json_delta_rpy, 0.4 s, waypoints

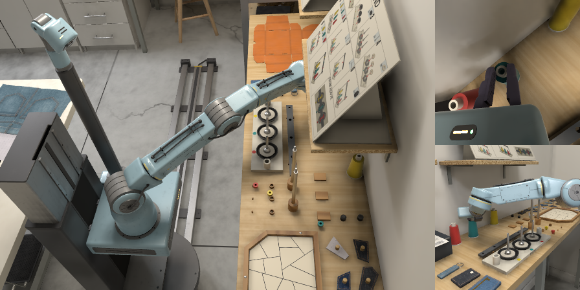R 773 321 98, 71 -39 -59, -49 -87 -1, 20. Base. Camera 538 -698 1169, -13 63 -77, 99 9 -10

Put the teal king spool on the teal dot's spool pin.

{"arm": {"position": {"x": 0.0, "y": -0.1, "z": 0.0}, "grip": 0.01}, "base": {"forward": 0.0, "left": 0.1, "turn_left": 0.0}}
